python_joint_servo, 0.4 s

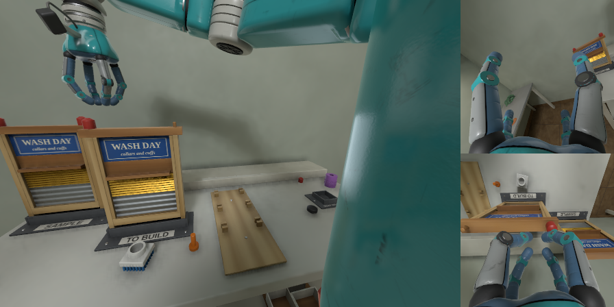R joints 95 44 -67 67 95 -101 42, 564 -200 341, 5 0 -100, 100 4 5, 26, tips 0 -19 122, 18 0 121, 0 20 123, -19 0 122. L joints 17 70 40 140 -105 67 -53, 388 346 533, 93 -35 -8, -35 -93 8, 126, tips 0 73 123, 73 0 123, 0 -73 123, -73 0 123. Torso joints 486. Base. Head -54 16. Camera 131 -76 321, 56 -78 -28, -81 -58 0
right.servo_j([1.663, 0.768, -1.166, 1.174, 1.659, -1.762, 0.730])
right.gripper.move(0.026)
right.move_thumb(0.000, -0.019, 0.122)
right.move_index(0.018, 0.000, 0.121)
right.move_middle(0.000, 0.020, 0.123)
right.move_ring(-0.019, 0.000, 0.122)
left.servo_j([0.297, 1.225, 0.695, 2.446, -1.839, 1.165, -0.930])
left.gripper.move(0.126)
left.move_thumb(0.000, 0.073, 0.123)
left.move_index(0.073, 0.000, 0.123)
left.move_middle(0.000, -0.073, 0.123)
left.move_ring(-0.073, 0.000, 0.123)
torso.move(0.486)
base.move(0.000, 0.000, 0.000)
head.move(-0.950, 0.279)

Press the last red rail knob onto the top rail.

right.servo_j([1.574, 1.162, -1.122, 1.688, 1.615, -1.651, 0.834])
right.gripper.move(0.029)
right.move_thumb(0.000, -0.020, 0.123)
right.move_index(0.021, 0.000, 0.123)
right.move_middle(0.000, 0.021, 0.123)
right.move_ring(-0.021, 0.000, 0.123)
left.servo_j([0.296, 1.225, 0.696, 2.445, -1.838, 1.166, -0.930])
head.move(-0.948, 0.279)
